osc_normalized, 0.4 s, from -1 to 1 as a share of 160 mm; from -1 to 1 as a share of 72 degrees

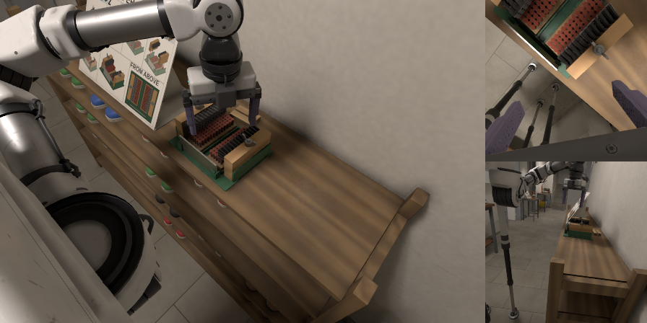R 555 101 197, 0 -1 -100, 83 -56 1, 110. Base. Camera 265 -187 595, 48 38 -79, 66 -75 4

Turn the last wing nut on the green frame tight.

done
